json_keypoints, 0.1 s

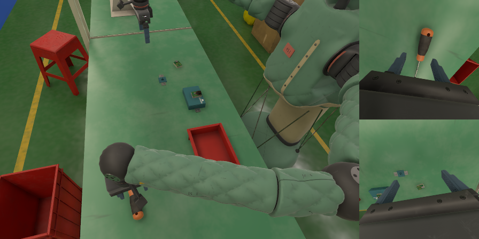R 762 -352 201, 0 0 -100, 0 -100 0, 110. L 970 317 74, 0 0 -100, 100 3 0, 64. Camera 918 559 718, -22 -57 -79, -94 33 2
{"right": {"points": [762.4, -351.8, 321.3, 762.2, -286.8, 201.2, 762.2, -416.8, 201.3]}, "left": {"points": [970.8, 317.4, 193.9, 1012.6, 318.9, 73.8, 928.2, 316.0, 74.0]}}

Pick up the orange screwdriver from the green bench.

{"right": {"points": [762.0, -351.5, 321.5, 762.0, -286.6, 201.5, 761.9, -416.6, 201.6]}, "left": {"points": [972.9, 317.0, 190.5, 1014.6, 319.2, 70.3, 930.2, 314.9, 70.7]}}
